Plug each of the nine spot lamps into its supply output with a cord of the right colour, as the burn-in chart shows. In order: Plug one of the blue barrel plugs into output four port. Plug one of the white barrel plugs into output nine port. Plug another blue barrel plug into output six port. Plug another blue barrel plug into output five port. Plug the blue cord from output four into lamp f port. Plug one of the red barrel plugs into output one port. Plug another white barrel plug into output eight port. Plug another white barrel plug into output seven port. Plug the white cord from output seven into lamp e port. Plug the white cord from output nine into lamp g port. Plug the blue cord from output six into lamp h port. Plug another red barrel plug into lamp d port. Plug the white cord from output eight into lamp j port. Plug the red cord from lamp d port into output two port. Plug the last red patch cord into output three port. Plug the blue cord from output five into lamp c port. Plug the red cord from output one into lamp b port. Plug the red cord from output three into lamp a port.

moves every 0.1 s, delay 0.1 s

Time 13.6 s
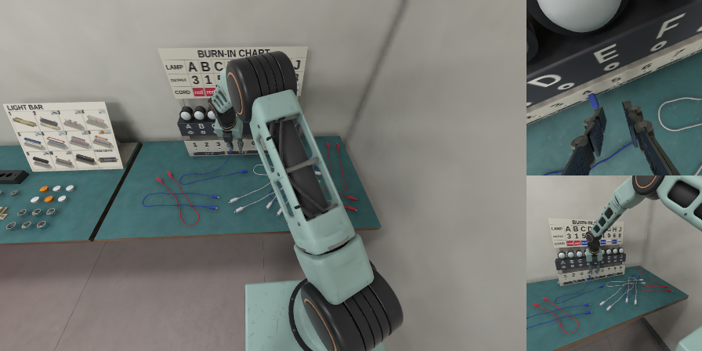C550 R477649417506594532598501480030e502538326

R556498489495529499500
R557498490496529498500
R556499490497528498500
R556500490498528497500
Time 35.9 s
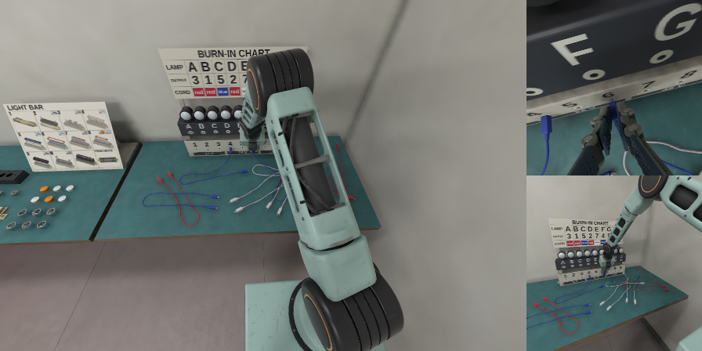C550 R491660426498587549600500504010e508539330

R499499510
R499499511
R499499511
R499499509
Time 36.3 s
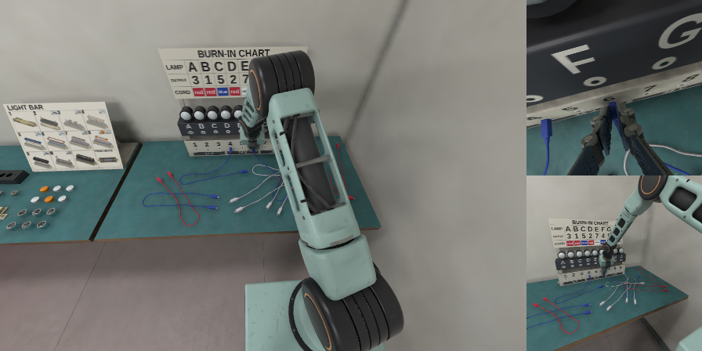C550 R491660427498587549600500504010e509540331

R499499511
R499499512502500500500
R500501501501500500500
R500500501
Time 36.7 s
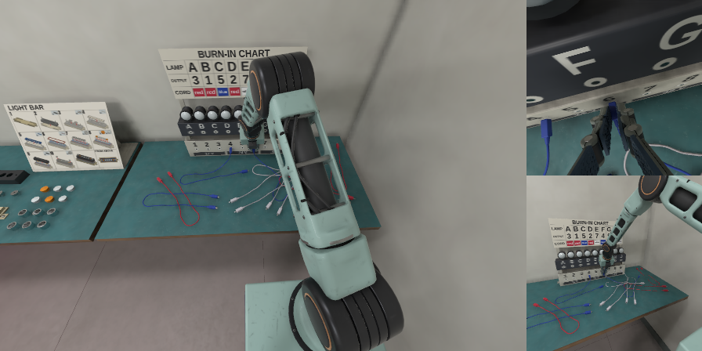C550 R491660427499587549600500503010e509540330

hold
hold
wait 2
R500499500501500500500
R500499499
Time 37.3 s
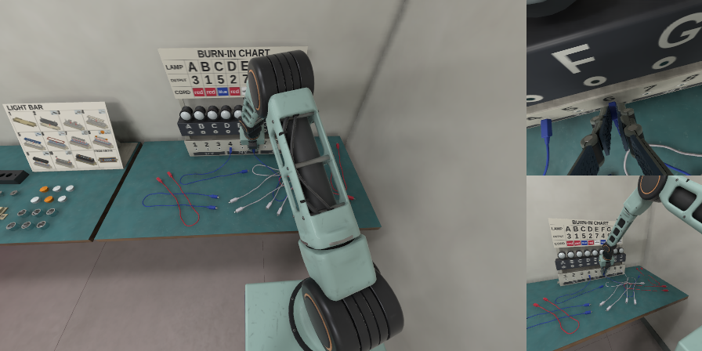C550 R491660427499587549600500504010e508540330

R500499498501500500500
hold
hold
R500499500
